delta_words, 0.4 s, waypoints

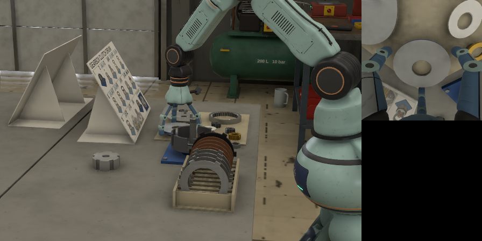R -1 623 1961, -1 100 1, 21 1 -98, 132, tips 0 -74 147, 64 37 147, -64 37 147. Base. Camera 644, 0 29 96, 100 -1 0

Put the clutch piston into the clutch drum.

R up 1 tipaway 0 close 21t500512500i491495500m509495500
